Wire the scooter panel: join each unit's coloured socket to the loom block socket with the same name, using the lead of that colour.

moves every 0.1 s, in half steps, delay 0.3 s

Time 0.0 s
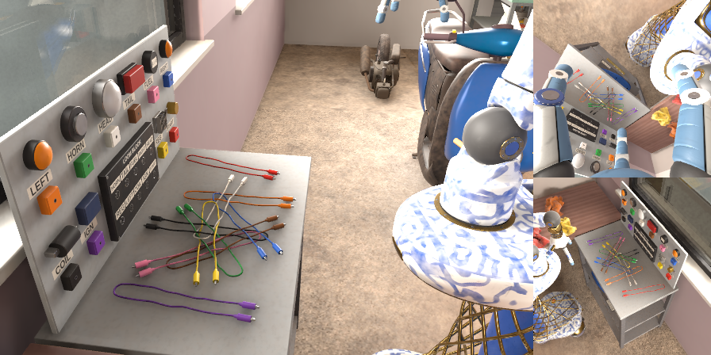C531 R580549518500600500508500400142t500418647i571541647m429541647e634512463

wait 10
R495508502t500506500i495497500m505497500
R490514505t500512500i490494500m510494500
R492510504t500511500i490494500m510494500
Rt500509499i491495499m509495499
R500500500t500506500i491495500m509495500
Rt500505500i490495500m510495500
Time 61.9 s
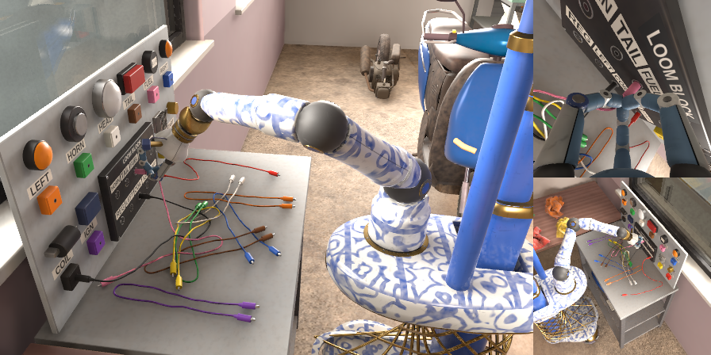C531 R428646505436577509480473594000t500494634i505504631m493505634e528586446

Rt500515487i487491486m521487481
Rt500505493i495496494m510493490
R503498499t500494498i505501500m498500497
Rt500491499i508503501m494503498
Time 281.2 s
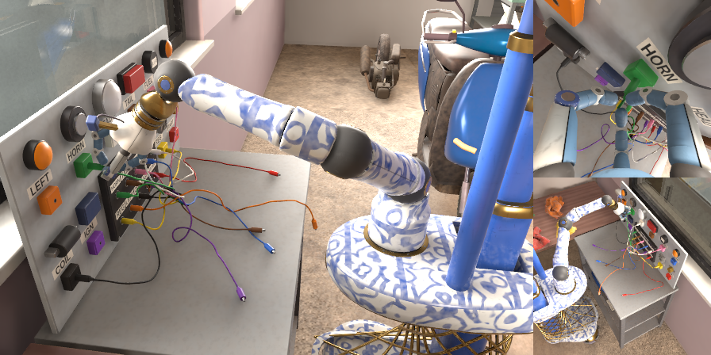C531 R422613455436577509496485599017t500484633i513507633m483508633e537590430

R586488490516450480500e553456506
R584508490517438476500
R580526490517432476500
R574540490516430478500
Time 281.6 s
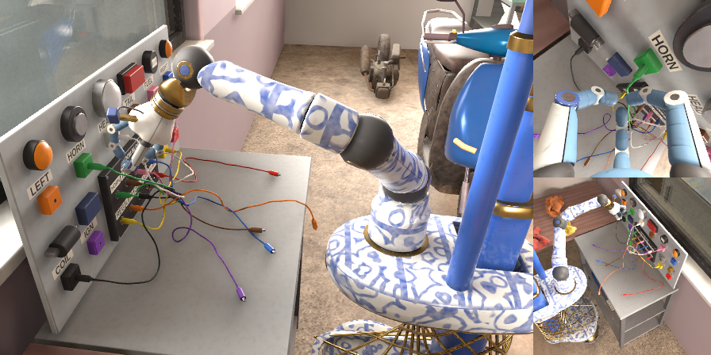C531 R436608452441580502478481596015t500484633i513507633m486508633e549582429

R567550492513430481500e526468528
R563558490508428484500e517472529
R558560491505428487500e510472533
R556564492502426488500e504474537
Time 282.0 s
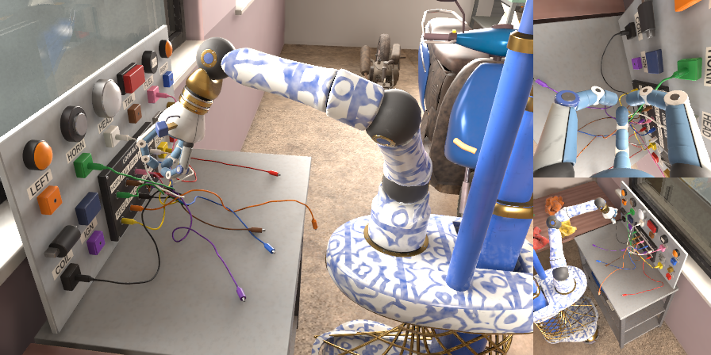C531 R453615450456589487433477570015t500484633i513507633m487508633e558573434

R551568493501428492500e494480536
R549572494498426495500e485484535
R546572495492426497500e476490532
R542574496489428500500e465500526
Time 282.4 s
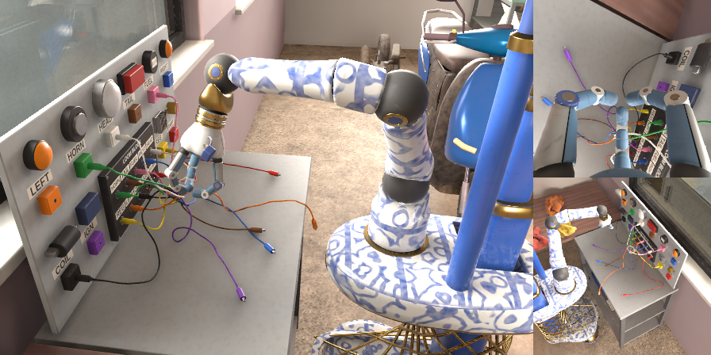C531 R464626447472592473407481531015t500484633i513507633m487508633e559568440

R537576496487430502500e455510520
R534582495484432503500e447518513
R531590496483436505500e442526507
R527588497485454505500e449530499
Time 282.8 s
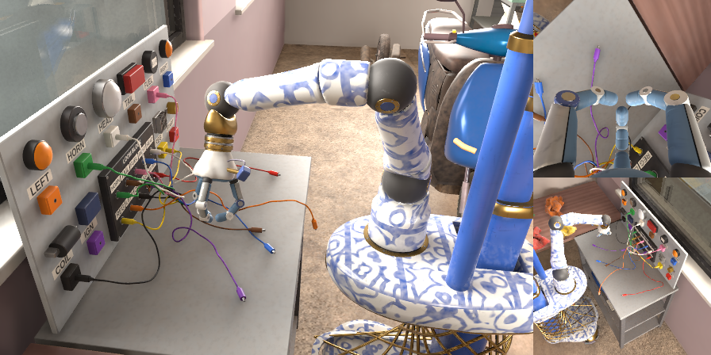C531 R475642446492591458404482480015t500484633i513507633m487508633e555566446

R520582497492474504500e461530490
R511568498497490501500e472526488
R504544499e482518491
R499524502
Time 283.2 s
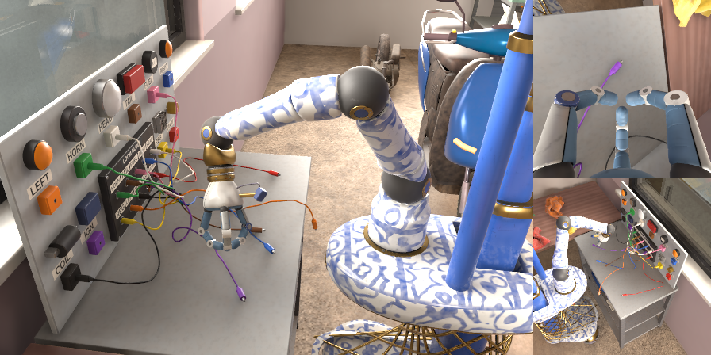C531 R483663444510585448423474442015t500484633i513507633m487508633e542573447

hold
R500502500
hold
hold
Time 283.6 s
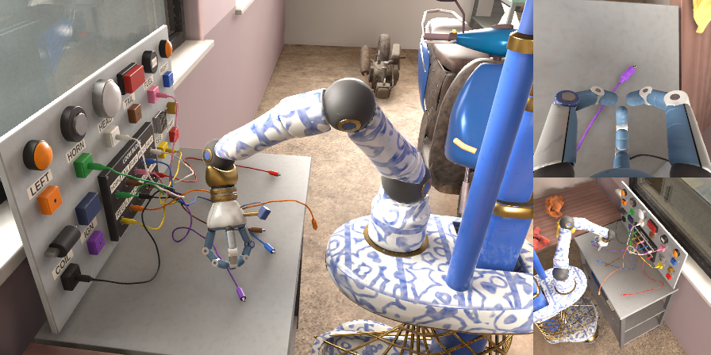C531 R484671444512585448424473440015t500484633i513507633m487508633e539575446

hold
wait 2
R508510484
R515524469
R516532466
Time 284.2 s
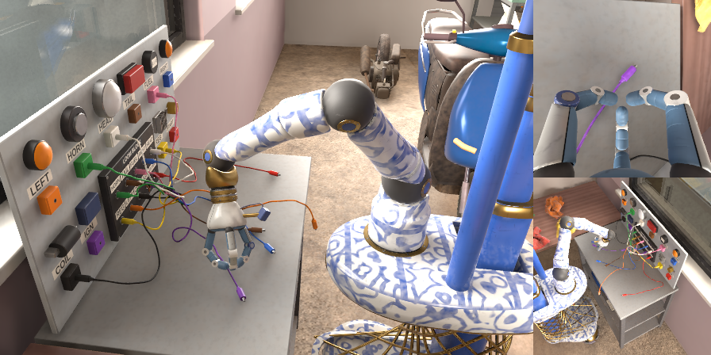C531 R484671444511585448424474440015t500484633i513507633m487508633e539575446

R512534472
R508532484
R504526495t500503500i498499500m502499500
R500516500t500505500i496498500m504498500e493512491
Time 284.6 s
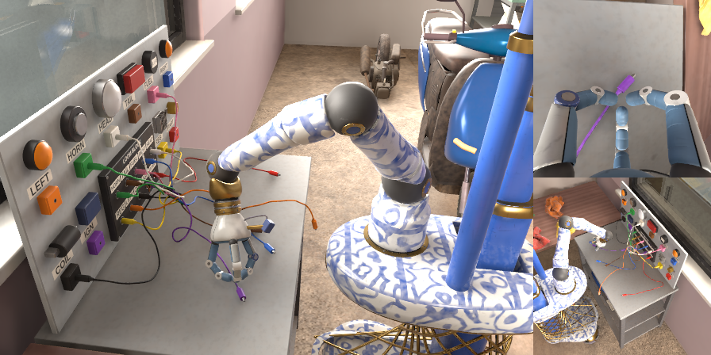C531 R487678437511585448424474440015t500484633i513507633m487508633e540577443

R499514502t500505500i500501501m504498500
R500514500t500500499m504498500
R500516500t500499500i500500501m504497500
Ri501500501m504497500
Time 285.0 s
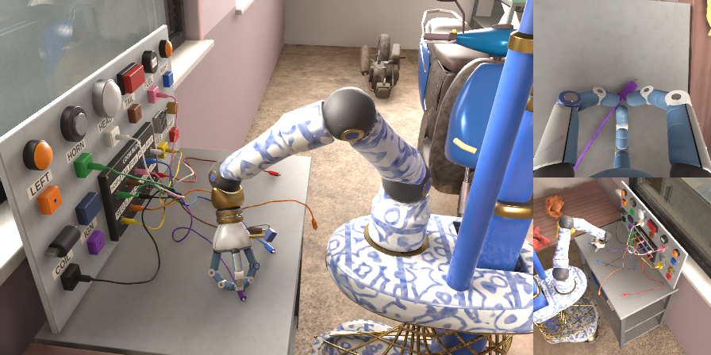C531 R487680437511585448424473440011t500488633i514508632m489506633e539578442

Ri502500502m504497500
Rt500501500i499499501m502498498
R499512497t500503499i497498499m504497496
R499504497
R499496497
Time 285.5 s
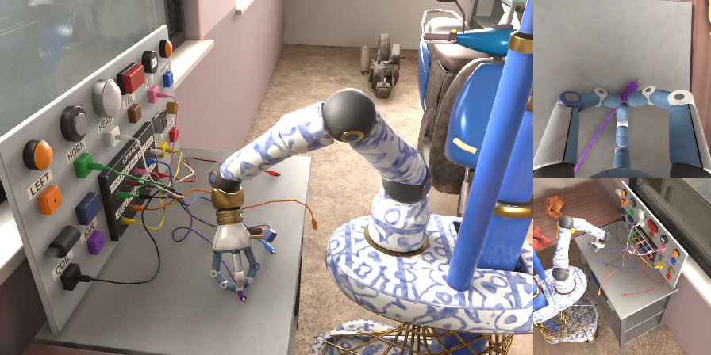C531 R487681437511585448424474440009t500489632i515509631m494505633e539579442

R498486499i497498500
R500478500
R502472501i498499500m504496497
R500470500t500503498i498499499m505496496
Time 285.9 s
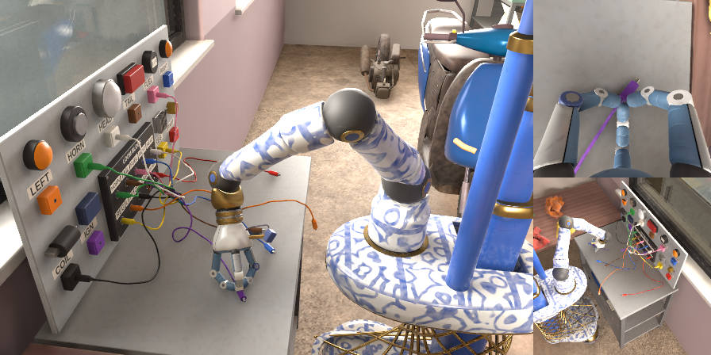C531 R487680437512585448424474440007t500489632i513508630m494505632e539578442

R500468500t500504498i497498499m506495495
R500470500m507495495
R500482500t500505497i497498499m507494494
Re504500495
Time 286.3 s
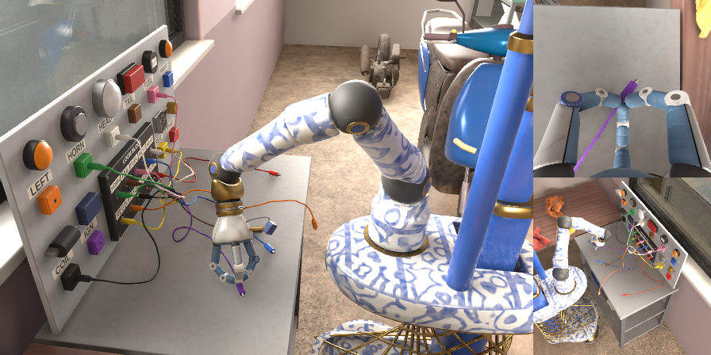C531 R487674437511585448424474440005t500489632i511507630m494505632e542575444

Rt500507496i497498498m508493493
Ri496498498m509492492
Rt500508495i495498497m510492491
Rt500508495i494497497m511491491
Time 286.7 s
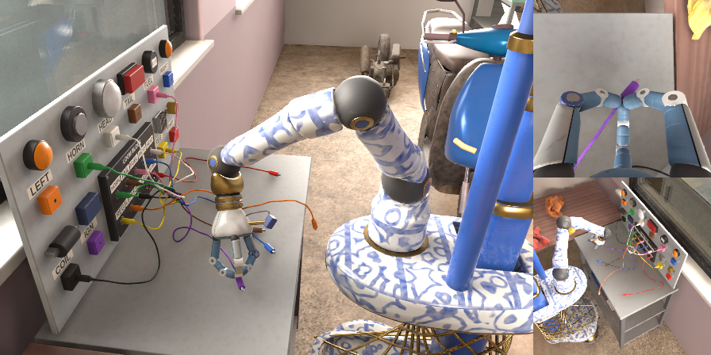C531 R487671437511585448424474440003t500490632i509505629m495505632e544573444

hold
Rt500508495
Rt500509494i494497496m512491490
hold
R500494500
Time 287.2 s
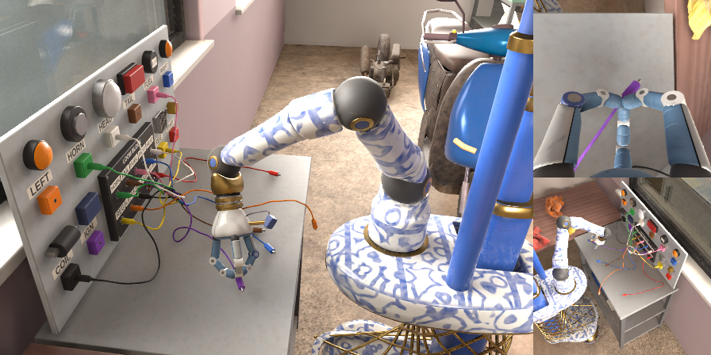C531 R487671437511585448424474440001t500491632i509504629m495505633e543574444

R502484501
R499466502500506500500
R495444502503518499500
R490430503506534496500e547468510
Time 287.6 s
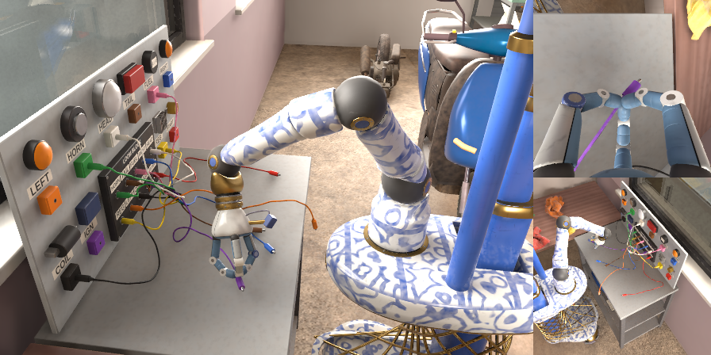C531 R487670437511585448424474440001t500492632i509503629m496506633e544573444

R485428505509550493500e556470505
R476432507507560492500t500509494i493498496m513489489e552476503
R464440511505566491500t500511493i491497494m514489487e540484499
R454452511503568492500t500512491i490496493m516488485e524496492
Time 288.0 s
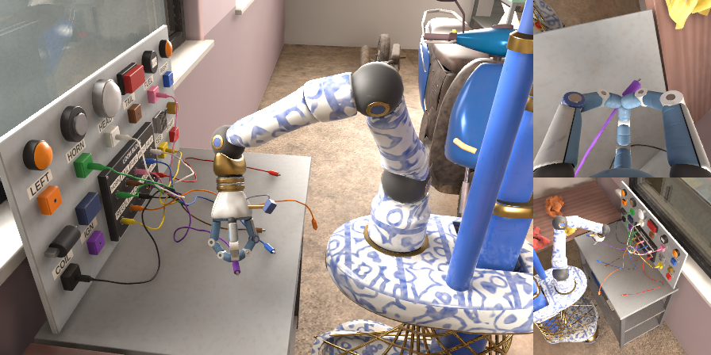C531 R485657438502587450412478459000t500492632i509503629m496506633e554566447

R445470512500568494500t500513491i489495492m517487484e507508479
R438488514498568495500
R435506515494568498500i489496492
R435520515492568499500t500513490i488496492
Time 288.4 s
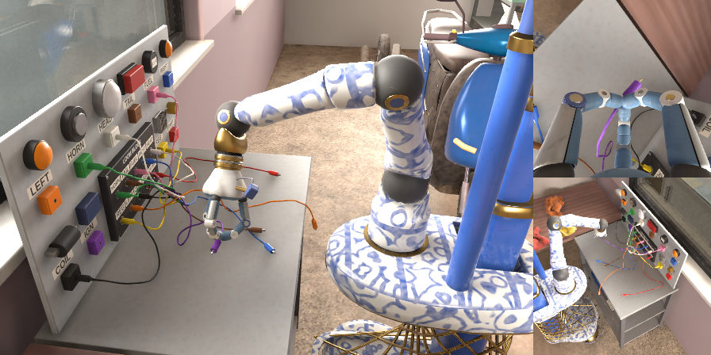C531 R477647440486588455401484499000t500492633i508503629m496506633e559565446

R438528514487568500500e479532465
R440532513485566501500e479536463
R441534511482566502500
R441534511480566503500m517486483
